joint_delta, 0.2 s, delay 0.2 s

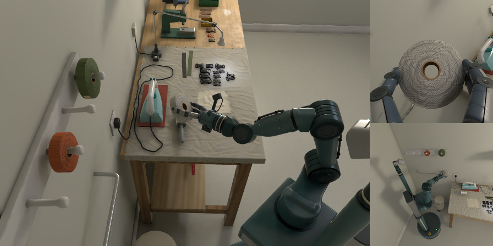R joints 81 -121 9 113 50 -37 83, 516 93 438, 97 22 -9, 13 -82 -56, 93, tips 0 -55 123, 10 52 124, -10 53 124. Torso joints 763. Camera -14 608 1217, 47 -46 -76, -69 -72 1

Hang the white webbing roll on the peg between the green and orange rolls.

R317514485457592355437485t500530501i500476501m500475501
